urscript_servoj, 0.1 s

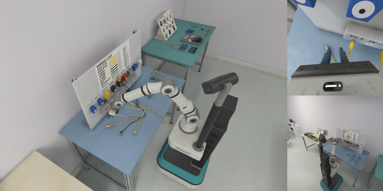R joints -30 30 88 -8 35 14, 655 330 108, 43 17 -89, 37 -93 0, 27. Torso joints 349. Base. Camera -20 948 1254, 34 -60 -72, -87 -49 0
servoj([-0.5312, 0.5230, 1.5364, -0.1339, 0.6082, 0.2482])
rq_move(192)
set_torso([0.349])
set_base([0.000, 0.000, 0.0000])

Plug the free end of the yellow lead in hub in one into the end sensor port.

servoj([-0.5250, 0.5491, 1.5429, 0.0813, 0.5694, -0.1604])
